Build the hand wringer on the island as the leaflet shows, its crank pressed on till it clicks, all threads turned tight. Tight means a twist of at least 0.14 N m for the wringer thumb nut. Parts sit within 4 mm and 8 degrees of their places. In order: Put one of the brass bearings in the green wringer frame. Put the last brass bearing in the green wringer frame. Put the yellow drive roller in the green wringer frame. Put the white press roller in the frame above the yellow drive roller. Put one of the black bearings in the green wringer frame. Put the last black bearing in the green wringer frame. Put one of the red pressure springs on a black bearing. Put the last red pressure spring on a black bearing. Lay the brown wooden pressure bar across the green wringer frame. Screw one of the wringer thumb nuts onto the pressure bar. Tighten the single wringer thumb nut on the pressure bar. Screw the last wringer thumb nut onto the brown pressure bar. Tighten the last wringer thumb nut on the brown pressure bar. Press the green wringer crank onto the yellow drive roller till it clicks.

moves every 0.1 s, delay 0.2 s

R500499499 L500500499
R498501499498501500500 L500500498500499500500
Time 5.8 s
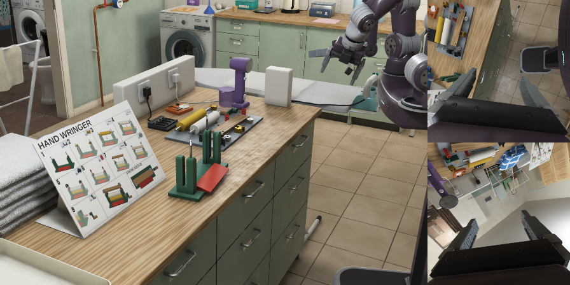C524 R602627770401507491507472404094e663556771 L604621665484590541589531467094e670530636

R495503498494502501496 L499499495501496499500
R488506496488505502500 L497499490501492498500
R481510494480508503497 L494499484501488497500
R476514493475510503500 L493500478502484496500
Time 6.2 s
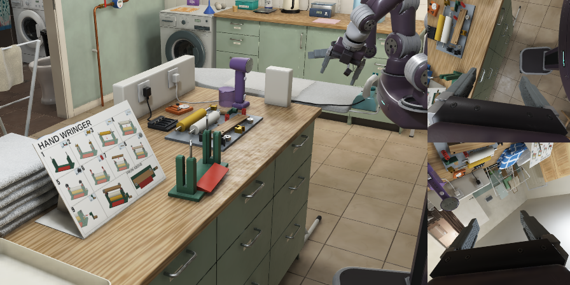C524 R601628770400505493505466406090e661557772 L603621663483590541591530471094e670530636

R473517493472512504497 L493500473503479496500
R472518492470513504500 L493500467503474495500
R473518492469513504497 L494499462504471494500
R473518492469513504500 L497499458505469494500
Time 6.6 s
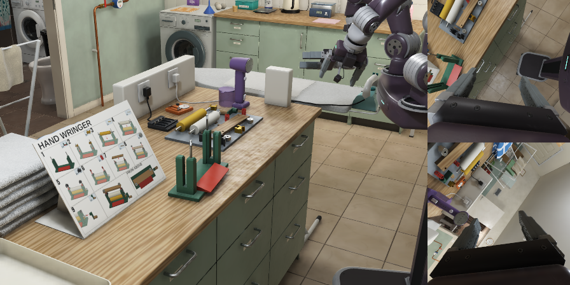C524 R589635767400499508495433426084e645566771 L600621653478589539597525498094e670530637

R473519492470513504496 L500499455506466494500
R473519492470514504500 L503499454506464493500
R474519492469514504497 L506499453506463494500
R473519492469514504500 L509499453507464494500
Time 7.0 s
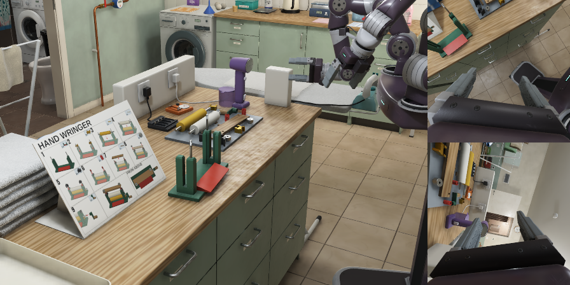C524 R577643764403501525490407465077e625575756 L599620635468588534588514545094e669530638

R474519492469513504497 L513499455508464495500
R474519491469513504500 L516499459507466496500
R473520491469513504496 L518499463506468496500
R473521492469513504500 L518498467506470496500
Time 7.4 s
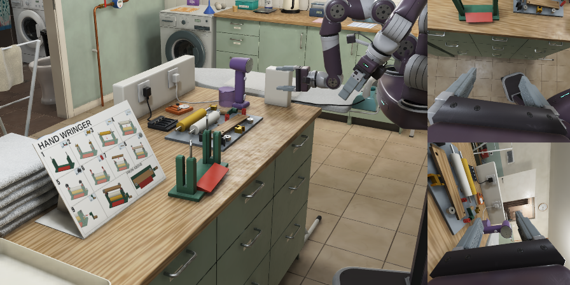C524 R565652761409510541495401512071e616578739 L603620615459587526553500585094e668530639

R474521491469513504497 L517498471506473497500
R474520490469513503500 L516499477505478498500
R473521490468512503497 L514499481504482499500
R473520490468512504500 L511499487503487499500
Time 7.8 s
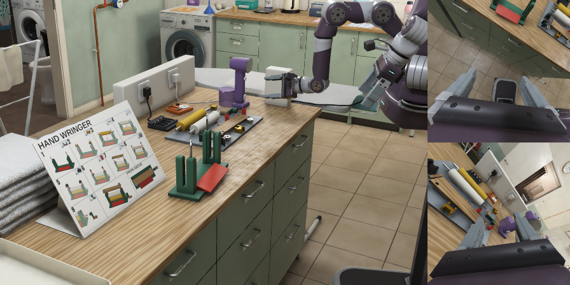C524 R553661757417524550508417554064e613580729 L610619601454587516513488598094e668530640

R473521489468512504497 L508499492502491499500
R473521489469512504500 L505500496
R473520489469513504497
R474518488470512504500
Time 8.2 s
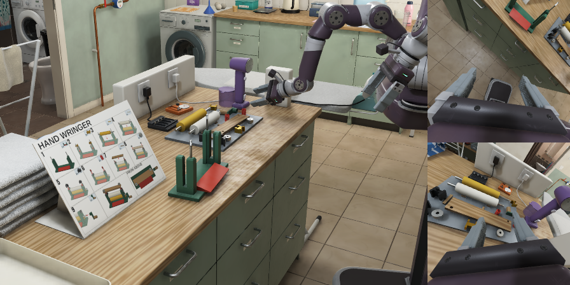C524 R540670752423542549525451583058e610582726 L614619596452587512496484599094e667530640

R476517489472510504500 L501499500
R481513492478508503500 L501499500500499500500
R488507495485505502500
R494503497491503501500 L502499501
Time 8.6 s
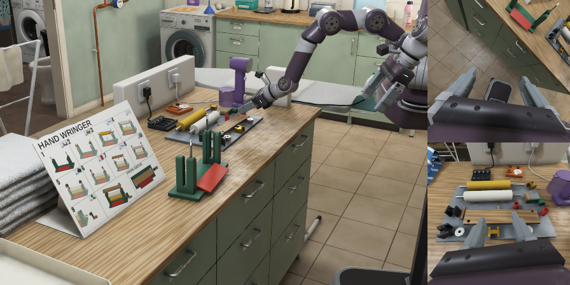C524 R529679748428556540542490590055e607587726 L614619596452587512495484599094e667530640

hold
hold
hold
hold
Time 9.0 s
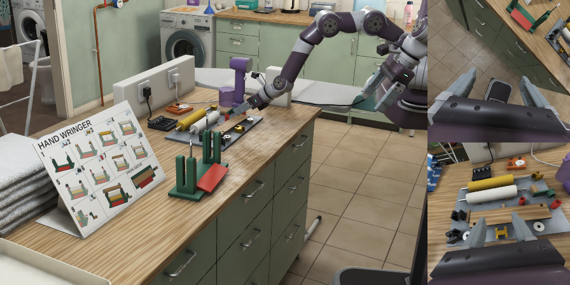C524 R526681746429560537546500589055e606589727 L614619596452587512495484599094e667530640

hold
R502498501 L502498501
hold
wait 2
R501500500
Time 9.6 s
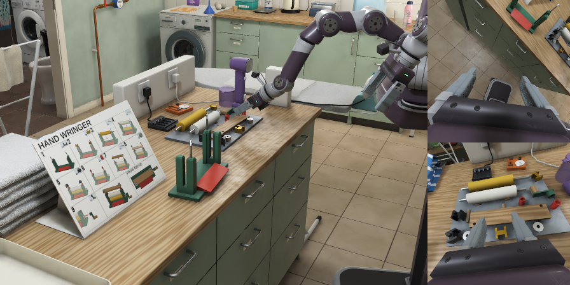C524 R527680747429560537546500589055e606589727 L614619596452587512495484599094e667530641

R500504500
R500510499500500501500
R500519498
R501527498499499502500
R501530499
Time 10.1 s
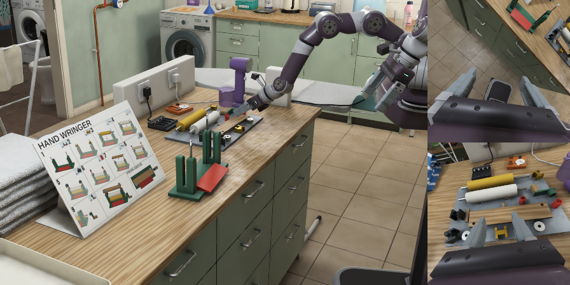C524 R526683746429559537546500589055e606591727 L614619596452587512495484599094e667530641

R501529499500500501500
R501523499
R502516500
R502508500
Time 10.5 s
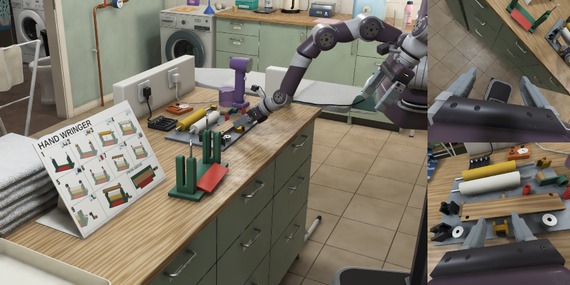C524 R526695746427558536545501589055e604603726 L614619596452587512495484599094e667530641

hold
hold
R501499501500500500460
R501499501500500500460
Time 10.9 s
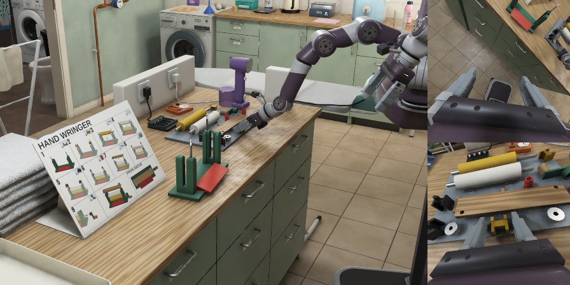C524 R526700745427558536545501589055e604607726 L614619596452587512495484599094e667530641

R501499501500500500460
R501499500500500500467
hold
hold
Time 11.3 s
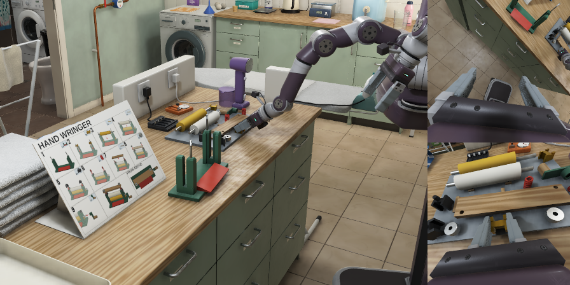C524 R526700745427558536545501589034e604607726 L614619596452587512495484599094e667530641

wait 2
R501494501
R501487501
R500476500
R501467499
R502461495
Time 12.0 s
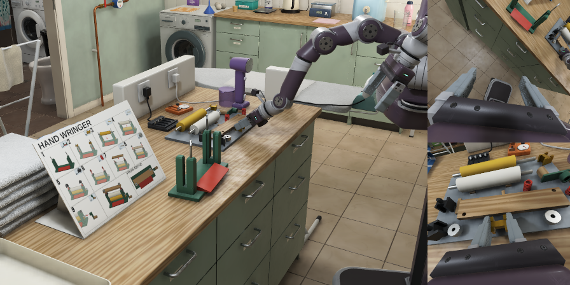C524 R526697746427558536545501589034e604605726 L614619596452587512495484599094e667530641

R503460489500501500500
R505459479500503500500
R507459469500504500500
R508457462500505499500
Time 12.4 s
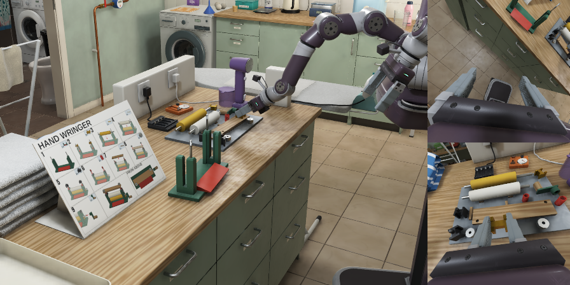C524 R527680742428558537546501589034e606591725 L614619596452587512495484599094e667530641

R509457458500505499500
R510457457500505500500
R510457458500505500500
R509460461500505499500
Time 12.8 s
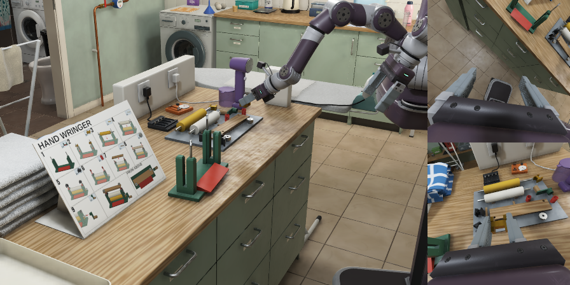C524 R530663725431559542552501585034e612577714 L614619596452587512495484599094e667530641

R508465465500505499500
R507474475
R505483484500502500500
R502492493
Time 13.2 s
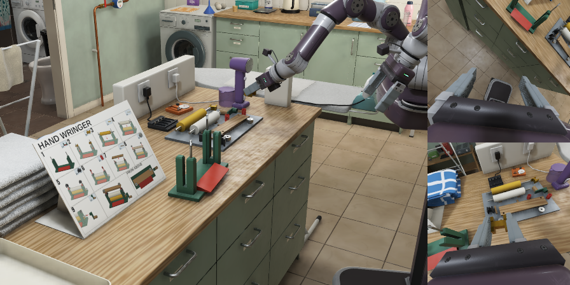C524 R534647709434560546558501582034e619567704 L614619596452587512495484599094e667530641

hold
hold
hold
hold
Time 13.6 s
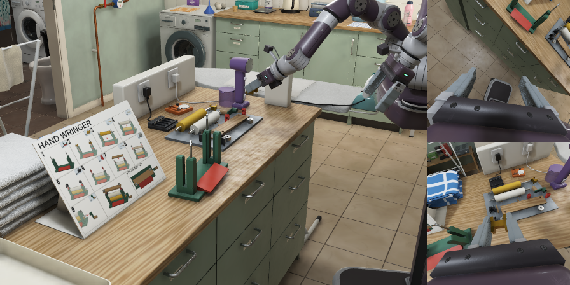C524 R535644706435560547559500581034e620566702 L614619596452587512495484599094e667530641

B504504503
B512512508
B520520513
B528527518
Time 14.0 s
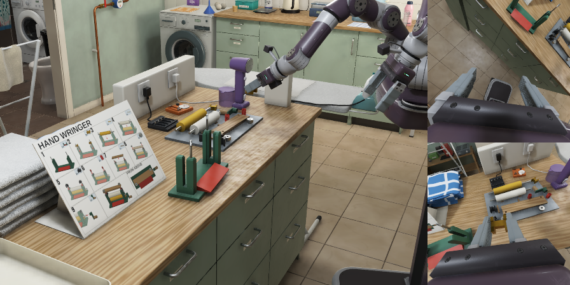C524 R534644705434560546558501581034e620566701 L614619595452587511494484599094e667530640

B534534522
B539540526
B543543529
B545546530
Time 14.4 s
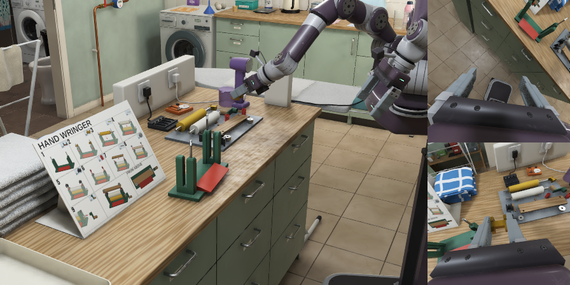C524 R518644685432560542553501585034e606566688 L604619580451587508488484598094e656530630

B546547530
B545546530
B543544529
B539539526
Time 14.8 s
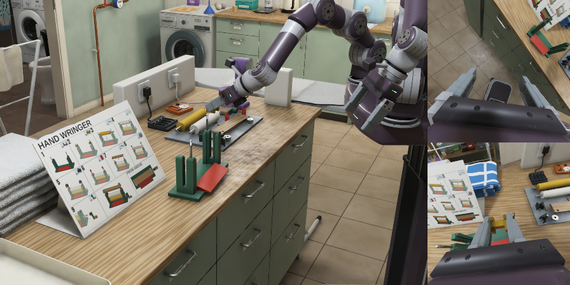C524 R496644652428560536546500589034e584566664 L591619555451587504479484597094e639530610

B534534523
B528528519
B521520513
B512512508
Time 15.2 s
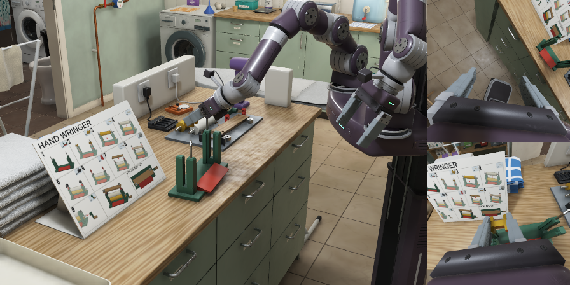C524 R480645623426560531539500592034e566566641 L582619534451587501472484595094e626530592

hold
hold
hold
hold
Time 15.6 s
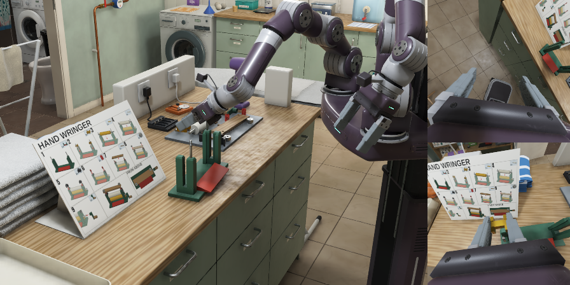C524 R476645616425560529537500593034e561565633 L581619528451587500470484594094e622530586

hold
hold
hold
hold
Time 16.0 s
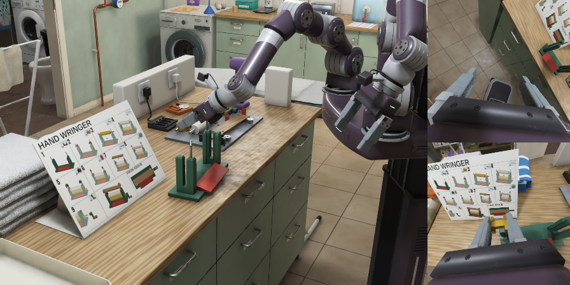C524 R476644616425560529537500593034e561566633 L581619529451587500470484594094e622530585

hold
hold
hold
hold
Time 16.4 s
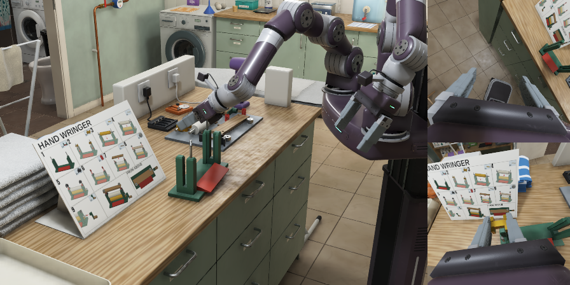C524 R477644616425560529537500593034e561566633 L581619529451587499470484594094e622530585

hold
hold
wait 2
R501503501
R501509501
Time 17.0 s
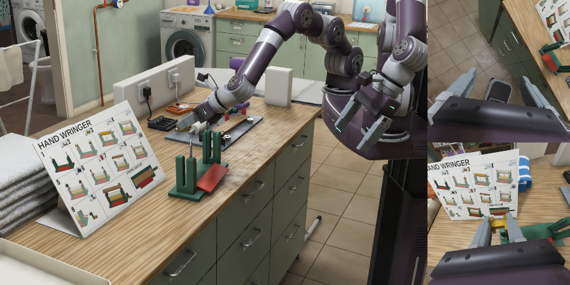C524 R477644616425560529537500593034e561566633 L581619529451587499470484594094e622530585

R501514500499500500500
R501518500
R501520501
R501521501499499501500
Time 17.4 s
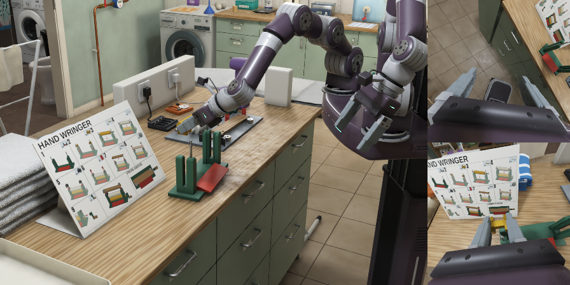C524 R476648616425560529537501593034e560568632 L581619529451587499470484594094e622530585

R501524501
R501525501
R501521501
R501513501
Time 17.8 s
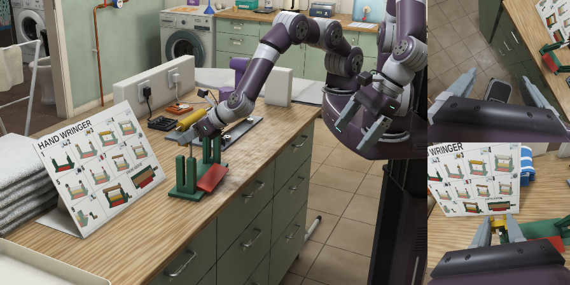C524 R476658615425560528536502593034e557575630 L581619529451587499470484594094e622530585

hold
R502500501
hold
hold
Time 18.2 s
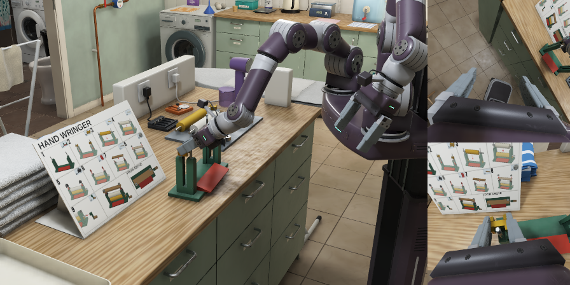C524 R476665615425560528536502593034e556580629 L581619529451587499470484594094e622530585

hold
R502502501500500500509
R502506501
R502508501
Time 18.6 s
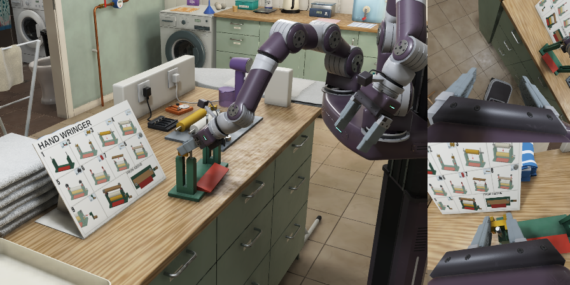C524 R476665615425560528536502593034e556580629 L581619529451587499470484594094e622530585

R502509502
R502511502
R501513502
R501515501501500502500
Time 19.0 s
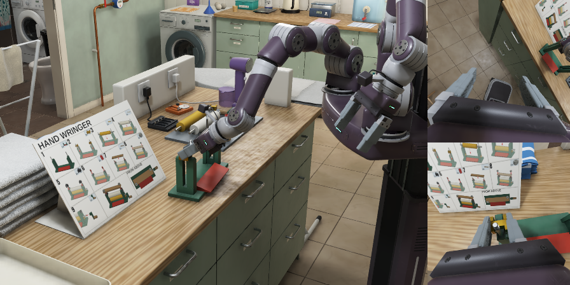C524 R477670615425560528536502593034e555582628 L581619529451587499470484594094e622530585

R501516502501500503500
R502517502501500504500
R502521501501500503509
R500525501502500504500
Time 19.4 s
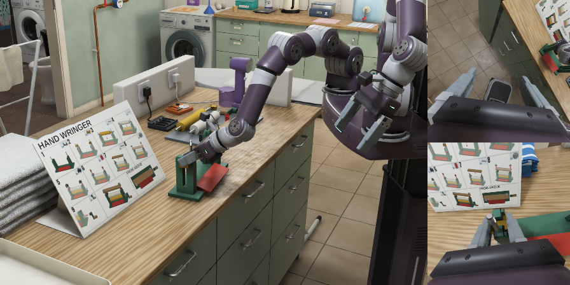C524 R477675616423557529536502593035e554588627 L581619529451587499470484594094e622530585

R500523501502501504500
R500523501501500503500
R501522501501500502500
R500522501
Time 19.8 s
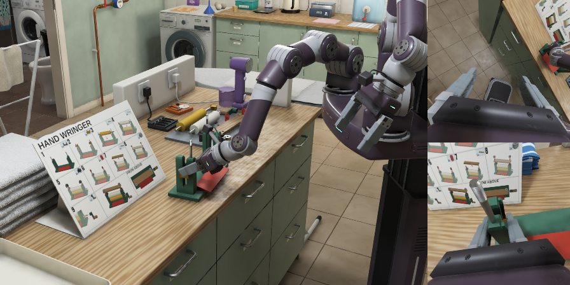C524 R477684616420552531537501593036e554598625 L581619529451587499470484594094e622530585

R500518501
R500511501
hold
hold
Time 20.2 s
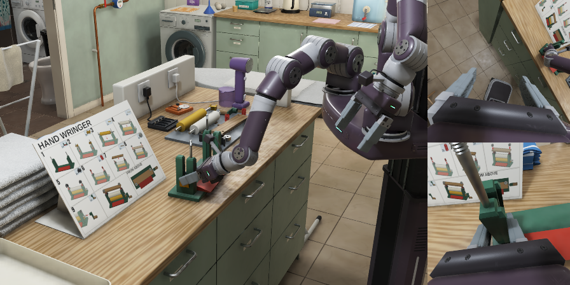C524 R477692615419551531536501593035e553606624 L581619529451587499470484594094e622530585

hold
R500501501
R500499501
hold
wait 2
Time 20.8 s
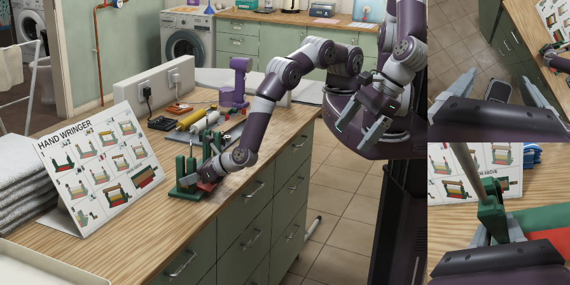C524 R477692616420551531536501593035e553607624 L581619529451587499470484594094e622530585

R501499501
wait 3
R501499501500500500515
hold
hold
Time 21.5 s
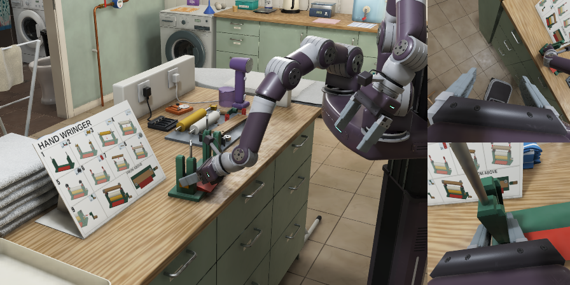C524 R477692616420551531536501593035e553607624 L581619529451587499470484594094e622530585

hold
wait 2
R505497500
R511493497
R520485494
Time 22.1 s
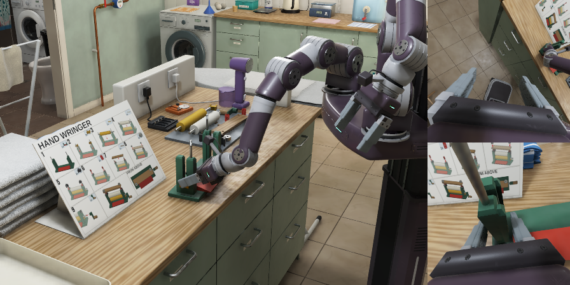C524 R477692615420551531537501593050e553607624 L581619529451587499470484594094e622530585

R527476492
R529467493500502501500
R525459498499505500500
R516450506499509499500
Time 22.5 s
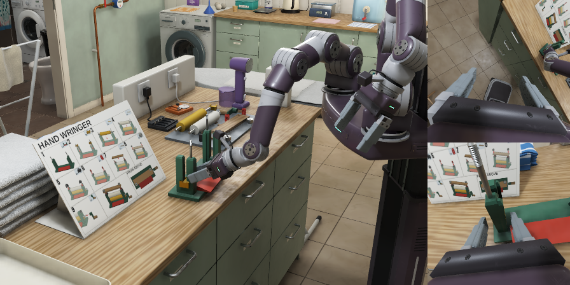C524 R486685612419551531536501593050e558599621 L581619529451587499470484594094e622530585

R507444512499511499500
R503443517499512499500
R502445522499513499500
R501457532499513499500
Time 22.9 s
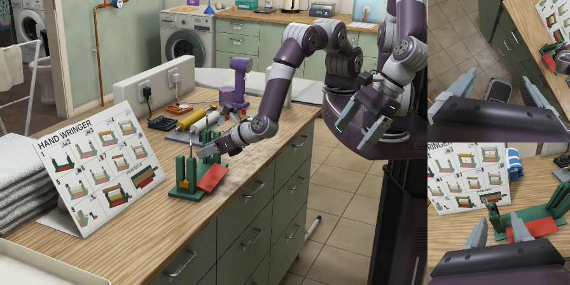C524 R492663615424552539547503588050e564581622 L581619529451587500470484594094e622530585

R501470544499513499500
R502484555499513499500
R502493562499513499500
R502498566499513500500
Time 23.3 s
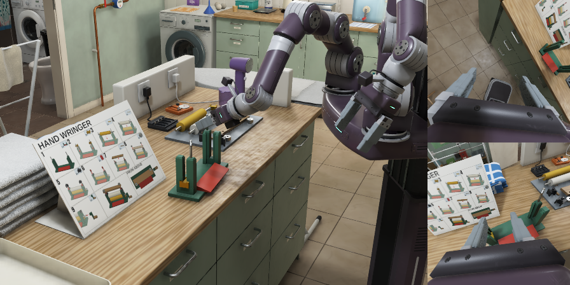C524 R493648629433554550562504578050e566566630 L581619529451587500470484594094e622530585

R502500566499513500500
R503500566499513499500
R503499566499513499500
R503499566499513499500
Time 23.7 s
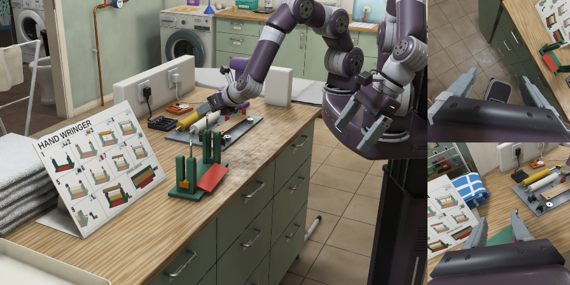C524 R494647657443556560575505566050e563561642 L581619529451587500470484594094e622530585

R503500566498513499503
R503500566498512499500
R503500565499512499500
R504499565499513499500
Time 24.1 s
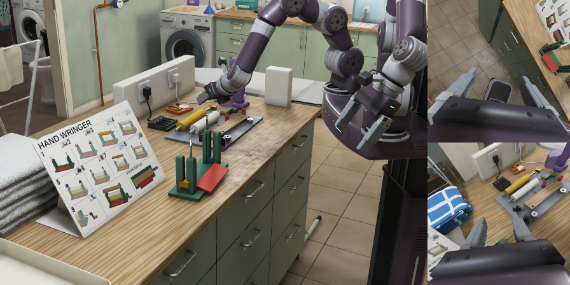C524 R494648685456559568586505551053e559558656 L581619529451587500470484594094e622530585

R503499565499513499500
R503499565499512500500
R504500564499512500500
R504500564499512499500
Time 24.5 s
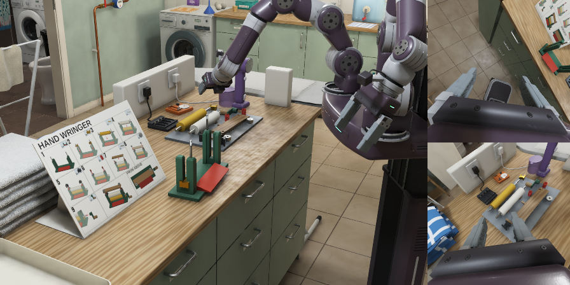C524 R496648713470561573594505534053e556558670 L581619529451587500470484594094e622530585

R503499564499512499500
R503501562499512500500
R503505559499512500500
R503516550499512499500
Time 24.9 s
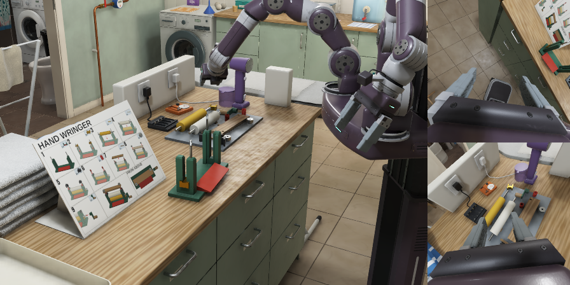C524 R497648740484563576598504517053e553561685 L581619529451587499470484594094e622530585

R504529540500512499500
R503543527500512500500
R503554518499512500500
R503555512499511500500
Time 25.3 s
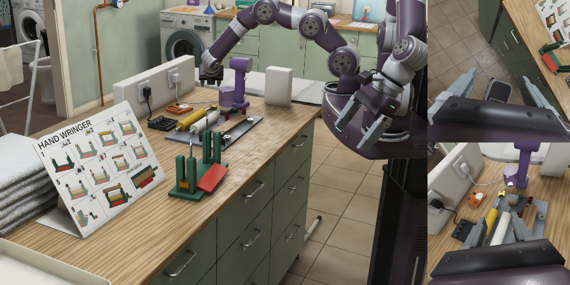C524 R498658759499565576600503498053e547572697 L581619529451587499470484594094e622530585

R504549510500509500500
R504536507500506500500
R502522504500504500500
R502510501
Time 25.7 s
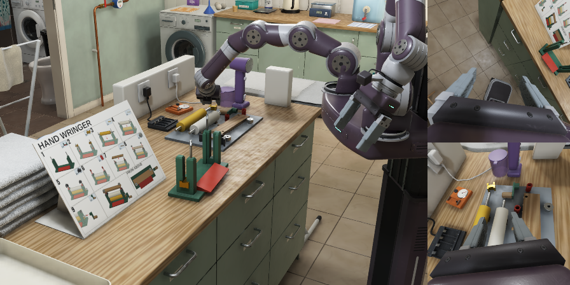C524 R499680765512566574599501483053e540594702 L581619529451587499470484594094e622530585

hold
hold
hold
R500499500
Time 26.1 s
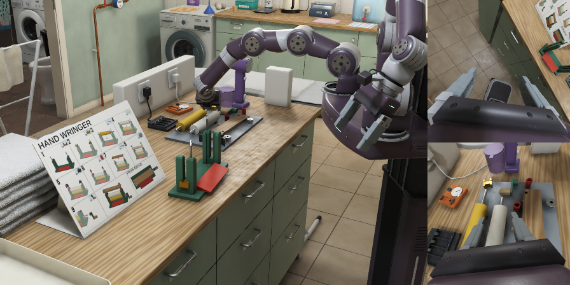C524 R499685765514566574598501480053e539601703 L581619529451587499470484594094e622530585

B500499500
B499492500
B497480500
B495466500
B494454500
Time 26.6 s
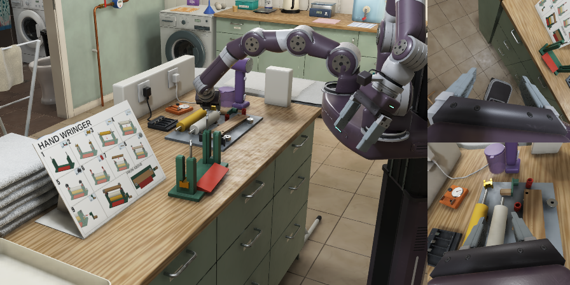C524 R499684766514566574598501481053e539601705 L581619530451587500470484594094e622530586

B492446500
B492442500
B492443500
B493448500
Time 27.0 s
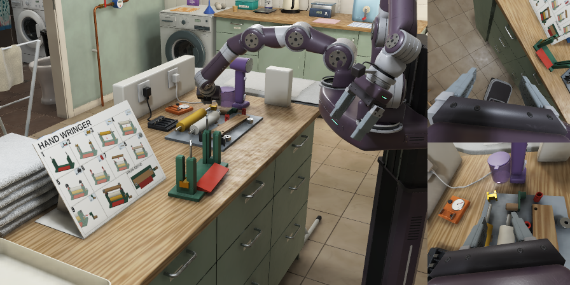C524 R500685785514566574598501481053e540601724 L582619549451587499470484594094e623530606

B494456500
B495467500
R501497497 B497481500
hold
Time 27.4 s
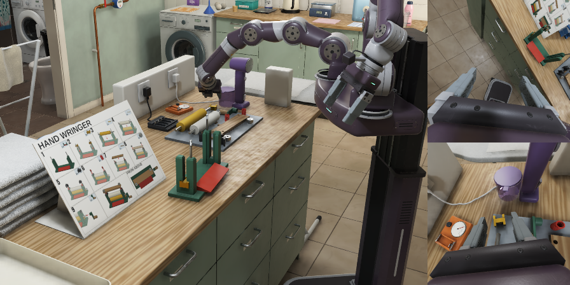C524 R500685809514566574598501481053e541601746 L582619573451587499470484594094e623530627

hold
hold
hold
hold
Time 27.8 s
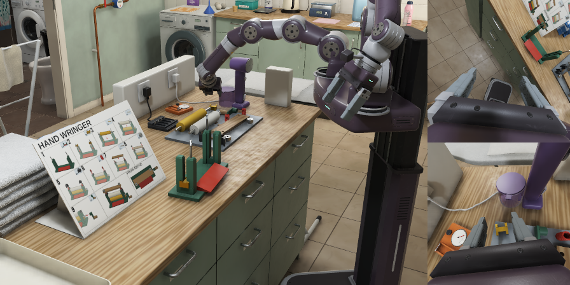C524 R501684813514566574598501481053e541600751 L583619577451587499470484594094e623530632

hold
hold
hold
hold
